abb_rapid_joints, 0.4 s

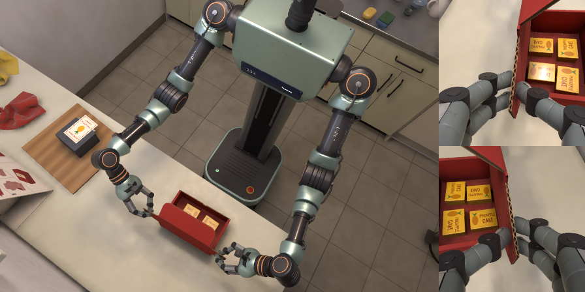R joints 43 8 54 54 -88 3, 670 -142 176, 18 73 -66, 98 -14 11, 0, tips 0 -8 145, 12 6 146, -12 6 147. L joints 42 9 56 55 -89 3, 665 150 176, 18 -73 -66, -98 -14 -12, 0, tips 0 10 144, 12 -4 146, -12 -4 145. Torso joints 783. Base. Camera 804 130 1244, -41 -16 -90, -51 85 8
T_ROB_R: MoveAbsJ [43.1,8.2,54.3,54.0,-88.4,2.7], vmax, fine, tool0;
T_ROB_R: g_MoveTo 0.0;
T_ROB_R: Set_thumb [0.0,-7.8,144.8];
T_ROB_R: Set_index [11.5,6.4,145.9];
T_ROB_R: Set_middle [-11.5,6.2,146.9];
T_ROB_L: MoveAbsJ [41.9,9.2,56.1,55.0,-88.8,2.9], vmax, fine, tool0;
T_ROB_L: g_MoveTo 0.0;
T_ROB_L: Set_thumb [0.0,10.4,144.1];
T_ROB_L: Set_index [11.5,-3.8,146.0];
T_ROB_L: Set_middle [-11.5,-3.8,144.9];
Set_torso [782.6];
Set_base [0.0,0.0,0.0];

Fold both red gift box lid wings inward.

T_ROB_R: MoveAbsJ [31.7,7.3,73.8,49.7,-83.4,29.6], vmax, fine, tool0;
T_ROB_R: g_MoveTo 0.2;
T_ROB_R: Set_thumb [0.0,14.9,132.1];
T_ROB_R: Set_index [11.5,-9.2,137.6];
T_ROB_R: Set_middle [-11.5,-13.8,136.9];
T_ROB_L: MoveAbsJ [29.8,8.6,76.3,51.1,-83.6,27.4], vmax, fine, tool0;
T_ROB_L: Set_thumb [0.0,-9.9,132.8];
T_ROB_L: Set_index [11.5,15.1,136.1];
T_ROB_L: Set_middle [-11.5,11.0,137.1];
Set_base [-0.1,0.0,0.0];
